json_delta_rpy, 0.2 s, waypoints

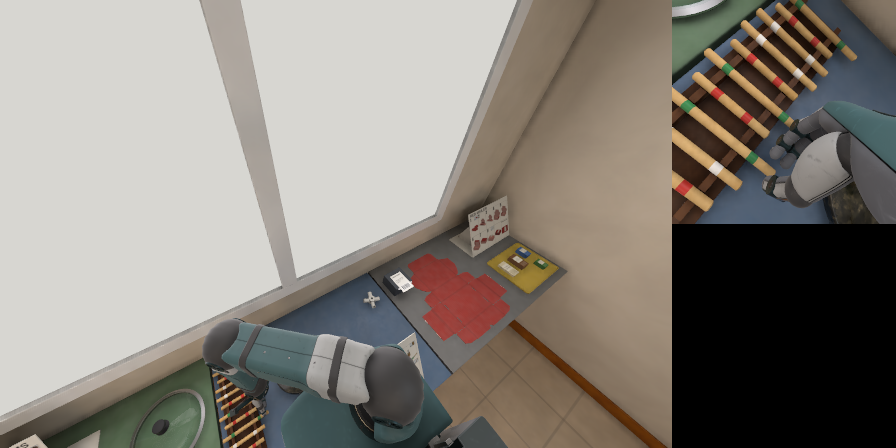R 291 304 58, -55 5 -83, 84 5 -55, 19, tips 15 30 124, 24 64 125, 6 64 126. Base. Camera 14 134 1166, 65 -35 -67, -48 -88 0

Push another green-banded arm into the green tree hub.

{"arm": {"position": {"x": 2.0, "y": 3.8, "z": -2.2}, "rotation": {"roll": 0.5, "pitch": -0.2, "yaw": 0.0}, "grip": 0.20, "thumb": {"thumb_x": 0.0, "thumb_y": 0.1, "thumb_z": 0.0}, "index": {"index_x": 0.0, "index_y": 0.1, "index_z": 0.0}, "middle": {"middle_x": 0.0, "middle_y": 0.1, "middle_z": 0.0}}, "base": {"forward": -0.3, "left": 0.0, "turn_left": 0.0}}
